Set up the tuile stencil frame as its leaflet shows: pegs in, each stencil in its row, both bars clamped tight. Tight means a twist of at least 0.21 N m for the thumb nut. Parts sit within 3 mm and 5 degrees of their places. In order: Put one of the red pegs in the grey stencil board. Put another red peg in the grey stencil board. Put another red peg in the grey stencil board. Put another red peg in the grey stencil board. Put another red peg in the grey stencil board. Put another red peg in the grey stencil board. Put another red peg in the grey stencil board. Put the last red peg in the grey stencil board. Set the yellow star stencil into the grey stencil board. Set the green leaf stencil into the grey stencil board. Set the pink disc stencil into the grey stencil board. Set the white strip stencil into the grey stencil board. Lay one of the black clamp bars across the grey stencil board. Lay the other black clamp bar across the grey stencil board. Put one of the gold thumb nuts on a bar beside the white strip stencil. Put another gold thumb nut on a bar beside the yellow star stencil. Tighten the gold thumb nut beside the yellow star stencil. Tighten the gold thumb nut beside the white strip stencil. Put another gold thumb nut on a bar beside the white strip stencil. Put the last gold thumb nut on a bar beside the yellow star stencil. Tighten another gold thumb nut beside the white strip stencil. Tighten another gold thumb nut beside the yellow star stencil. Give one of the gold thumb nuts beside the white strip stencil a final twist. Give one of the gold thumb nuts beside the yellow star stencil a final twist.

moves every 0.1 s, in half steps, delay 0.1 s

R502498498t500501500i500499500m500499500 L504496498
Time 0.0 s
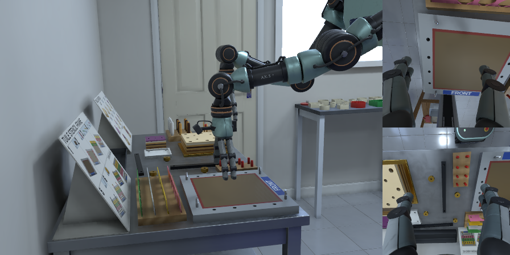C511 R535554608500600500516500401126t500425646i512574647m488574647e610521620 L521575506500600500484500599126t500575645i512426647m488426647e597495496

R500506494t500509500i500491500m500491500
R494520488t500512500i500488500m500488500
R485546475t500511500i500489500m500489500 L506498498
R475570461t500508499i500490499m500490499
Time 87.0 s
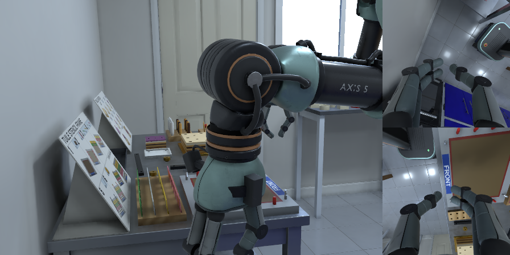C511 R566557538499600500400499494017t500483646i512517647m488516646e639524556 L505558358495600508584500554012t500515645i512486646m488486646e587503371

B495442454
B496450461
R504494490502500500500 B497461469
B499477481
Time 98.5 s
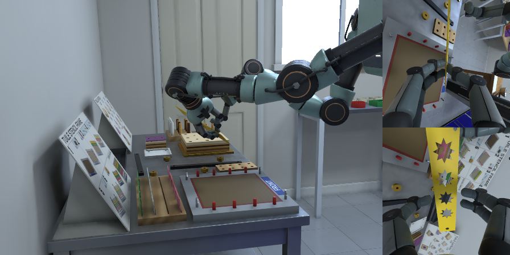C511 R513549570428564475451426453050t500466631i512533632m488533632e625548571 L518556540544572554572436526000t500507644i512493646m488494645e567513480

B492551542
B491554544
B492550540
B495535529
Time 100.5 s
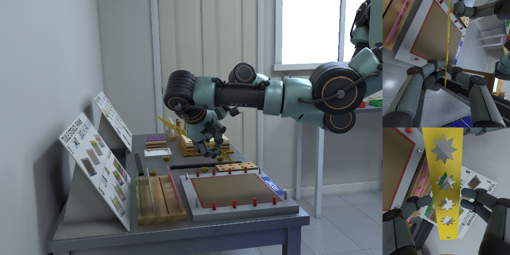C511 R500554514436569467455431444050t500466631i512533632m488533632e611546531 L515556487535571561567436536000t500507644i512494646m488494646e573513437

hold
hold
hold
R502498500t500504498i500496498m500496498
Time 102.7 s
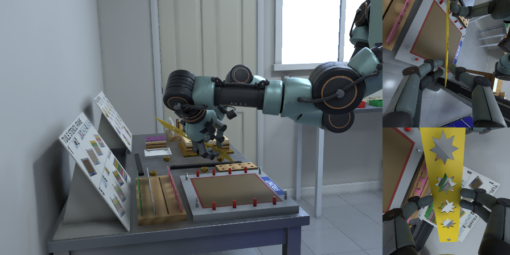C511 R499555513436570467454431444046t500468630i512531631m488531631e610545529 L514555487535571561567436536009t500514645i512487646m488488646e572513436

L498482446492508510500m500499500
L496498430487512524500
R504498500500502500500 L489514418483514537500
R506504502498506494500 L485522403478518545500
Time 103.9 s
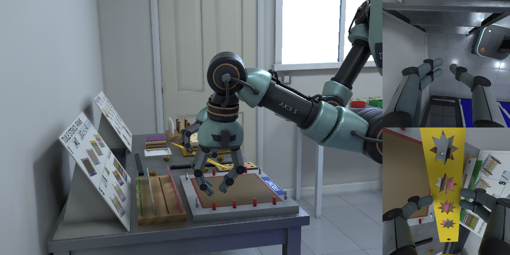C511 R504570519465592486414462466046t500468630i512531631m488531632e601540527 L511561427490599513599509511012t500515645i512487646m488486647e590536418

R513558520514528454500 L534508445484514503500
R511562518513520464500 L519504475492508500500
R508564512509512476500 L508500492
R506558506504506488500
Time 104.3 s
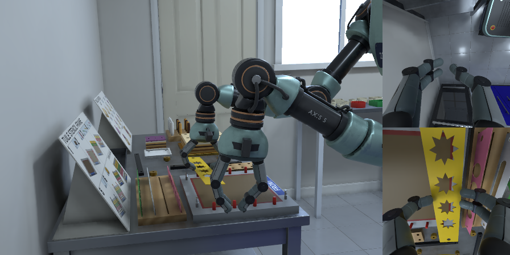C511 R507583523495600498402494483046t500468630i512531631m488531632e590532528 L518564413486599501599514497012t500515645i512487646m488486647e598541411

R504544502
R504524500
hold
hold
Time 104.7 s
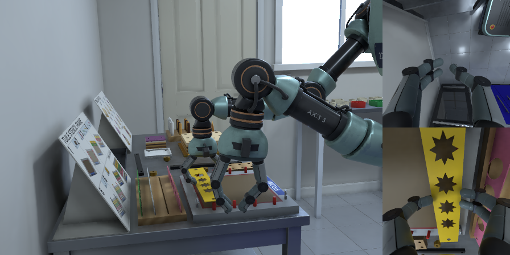C511 R508593524500600500401500486046t500468630i512531631m488531632e587530528 L518564414486599501599514497012t500515645i512487646m488486647e598541411

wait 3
L502498502
hold
L502498502
hold
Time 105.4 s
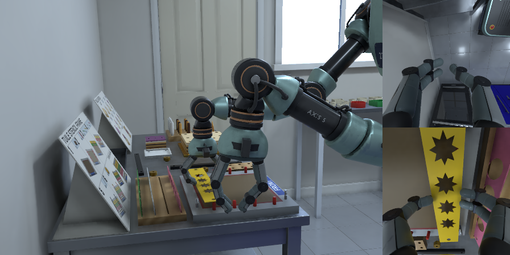C511 R508593524500600500401500485046t500468630i512531631m488531632e587530528 L518564414487599501599513497012t500515645i512487646m488486647e598540411

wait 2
R504498502
R506498506500502502500
R508500510502502502500
R510500512502502502500
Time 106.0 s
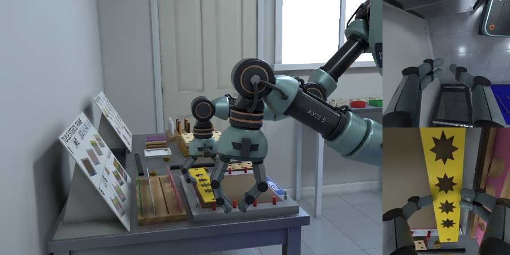C511 R508593525499600500401499486046t500468630i512531631m488531632e588530528 L518564414487599501599513497012t500515645i512487646m488486647e598540411

R506502510
R504506504
R502510500
R502510500
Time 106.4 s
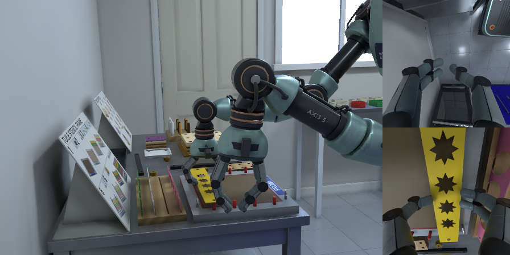C511 R509595526499600501401499487046t500468630i512531631m488531632e589532529 L518564414487599501599513497012t500515645i512487646m488486647e598540411

R502510500
R504510502
R504508502
R504508502
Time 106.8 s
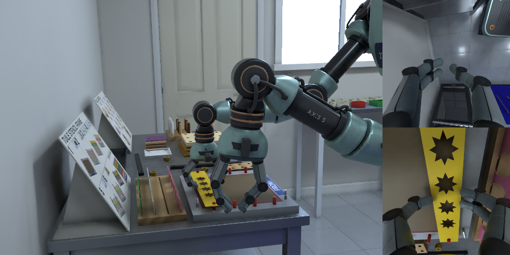C511 R509597526499600501401499487046t500468630i512531631m488531632e589531529 L518564414487599501599513497012t500515645i512487646m488486647e598540411

R502510500i500497500m500495498
R502510500
R502508500
R502508500
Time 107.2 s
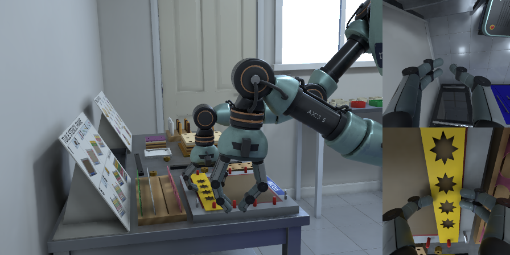C511 R509600526499600501401499487046t500468630i512531632m488531631e589531529 L518564414487599501599513497012t500515645i512487646m488486647e598540411

hold
R502498500
hold
hold
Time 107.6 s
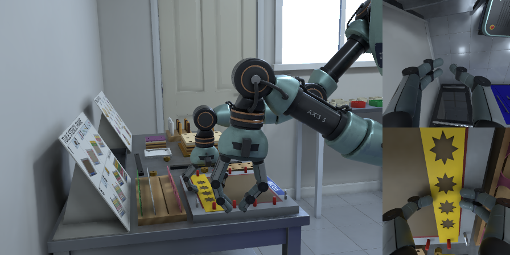C511 R509601526499600501401499487046t500468630i512531632m488531631e588531529 L518564414487599501599513497012t500515645i512487646m488486647e598540411

hold
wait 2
L504498498
Rt500502499i500499500m500498499 L509500480500494500500
Rt500500501i500500501m500500501 L513504456502488500500
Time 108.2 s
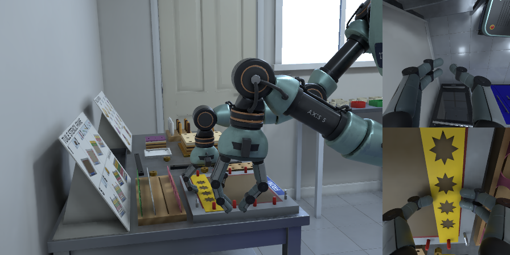C511 R508601526499600501401499487046t500468630i512531632m488531631e588531529 L518564413487599501599514497012t500515645i512487646m488486647e598541411

Rt500499502i500502503m500502503 L523510423504478500500
R504494500t500498503 L530514395506468500500
R504478500 L534516375506464500500
R504454500 L536516371506462498500
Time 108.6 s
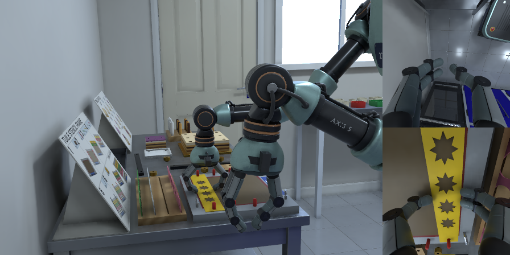C511 R509600526499600501401499487049t500466632i512532634m488533634e589531529 L523566396486599501598513516012t500515645i512487646m488486647e603540396

R502420500i500501500m500501500 L538516369506462498500
R502402500t500499500i500501500 L538516373506462498500
R502412502 L536516375504462498500
R502436502498500496500t500498500i500501500m500501500 L536516375504462498500
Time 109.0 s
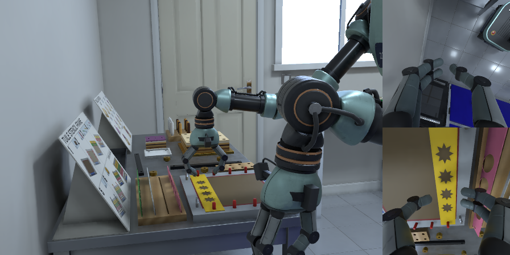C511 R509583526498600501401498487051t500465633i512534635m488534634e589532528 L530570369488599502590510542012t500515645i512487646m488486647e614531370

R502468502i500501500 L536516377506464498500
L536516373506462496500
L536514373504462496500
L536514373504462496500
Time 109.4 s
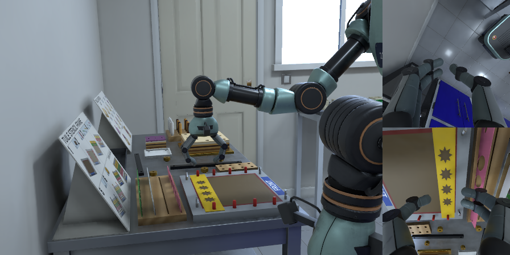C511 R509578526500600501401500487053t500464633i512534635m488534634e588530528 L537574342490599503575506565012t500515645i512487646m488486647e622519355

L536514375504464496500
L534514387504466496500
L527510415502474496500
L520506443500482498500
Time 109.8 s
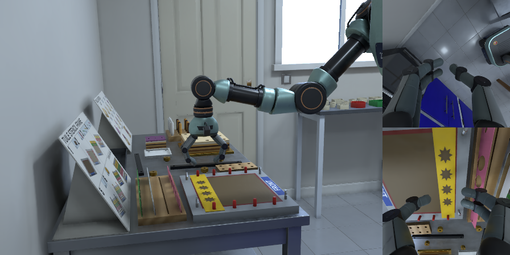C511 R509578526500600501401500487053t500464633i512534635m488534634e588530528 L544578317492600505556501583012t500515645i512487646m488486647e620512351

L511502474500492498500
hold
L502496504498500500500
R504498502 L502496502
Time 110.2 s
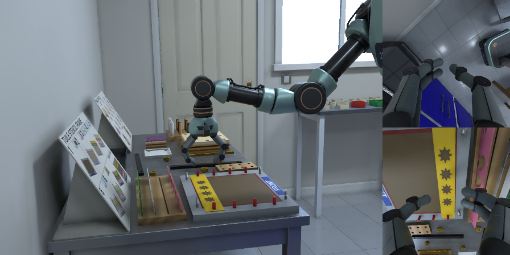C511 R508578526500600501401500487053t500464633i512534635m488534634e588530529 L545579311493600505552499586012t500515645i512487646m488486647e616511352

B500500499
B500497491
B499492477
B498486461
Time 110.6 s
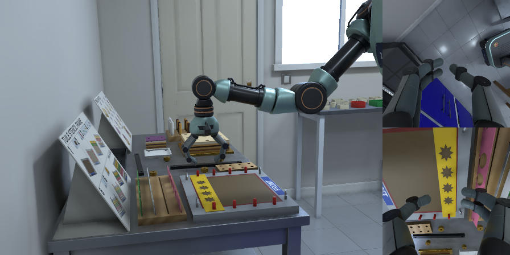C511 R510577528500600501401500488053t500464633i512534635m488534634e588530529 L543579313493600505553500585012t500515645i512487646m488486647e615511352

B498482447
B498478436
B497475428
B496474427
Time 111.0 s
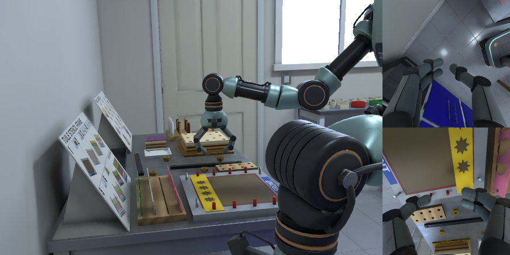C511 R521578560500600501400500504053t500464633i512534635m488534634e597530546 L519579342493600506566500575012t500515645i512487646m488486647e600511366

B496476431
B497479437
B498482447
B498487461
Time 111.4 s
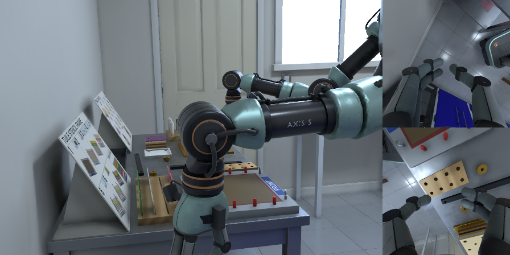C511 R542578595500600500403500524053t500464633i512534635m488534634e615530567 L498578382495600507579500561012t500515645i512487646m488486647e581511391

B499493478
L502500498 B500497489
B503497486
B507495473
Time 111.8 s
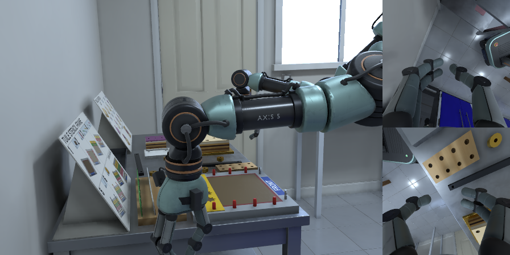C511 R550578605500600500405500530053t500464633i512534635m488534634e622530574 L493578395495600507583500556012t500515645i512487646m488486647e574511401

B510491456
B513488443
B514486434
B516485429
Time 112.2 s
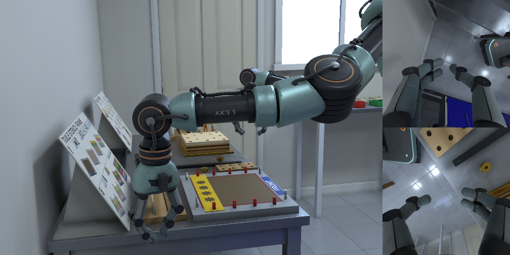C511 R563578625501600500409500542053t500464633i512534635m488534634e630530583 L478579425496600508590500544012t500515645i512487646m488486647e562511417

B516484427
B515485431
B512487438
B511489447
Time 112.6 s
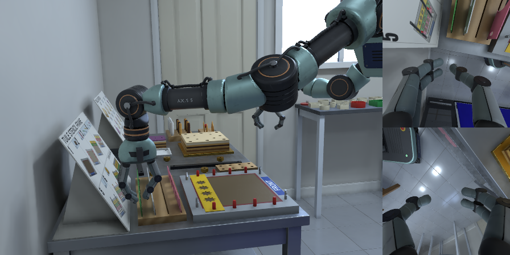C511 R589578652500600500420500560053t500464633i512534635m488534634e645530597 L464579473498600508597500525012t500515645i512487646m488486647e545511448

B508492461
B505496478
hold
hold
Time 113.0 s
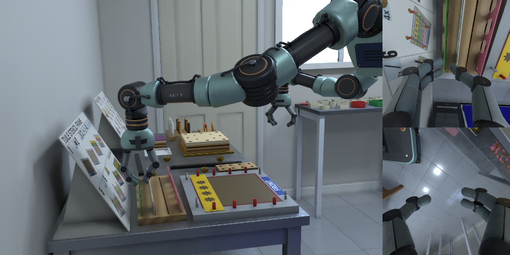C511 R603578663500600500426500568053t500464633i512534635m488534634e656530603 L462578497499600508599500515012t500515645i512487646m488486647e539511467

hold
hold
hold
hold
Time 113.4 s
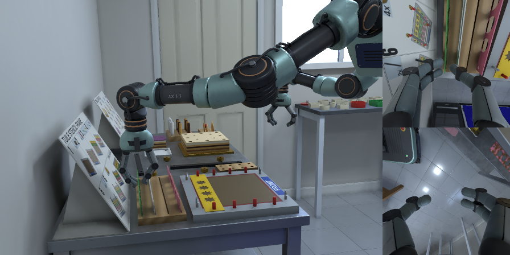C511 R603577661501600500426500567053t500464633i512534635m488534634e656530603 L462579496499600509599500515012t500515645i512487646m488486647e539511467

hold
hold
hold
hold
